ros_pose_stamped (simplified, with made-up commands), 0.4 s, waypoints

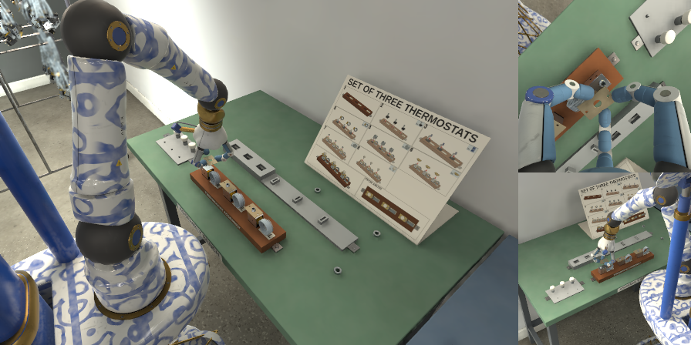R 346 293 936, -4 29 -96, 86 49 11, 29, tips 0 -24 133, 17 10 131, -20 12 133. Base. Camera 124 -490 1559, 34 68 -65, 89 -46 -2
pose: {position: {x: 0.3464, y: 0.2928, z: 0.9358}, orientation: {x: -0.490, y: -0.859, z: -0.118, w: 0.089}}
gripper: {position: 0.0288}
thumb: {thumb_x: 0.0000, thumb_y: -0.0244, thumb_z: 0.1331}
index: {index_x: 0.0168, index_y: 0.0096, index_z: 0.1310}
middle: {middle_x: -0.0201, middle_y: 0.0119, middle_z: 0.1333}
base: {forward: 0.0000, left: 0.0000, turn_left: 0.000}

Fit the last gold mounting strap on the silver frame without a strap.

pose: {position: {x: 0.3329, y: 0.3143, z: 0.9309}, orientation: {x: -0.449, y: -0.879, z: -0.130, w: 0.100}}
gripper: {position: 0.0133}
thumb: {thumb_x: 0.0000, thumb_y: -0.0214, thumb_z: 0.1311}
index: {index_x: 0.0163, index_y: 0.0097, index_z: 0.1314}
middle: {middle_x: -0.0171, middle_y: 0.0079, middle_z: 0.1302}
base: {forward: 0.0000, left: -0.0001, turn_left: 0.000}
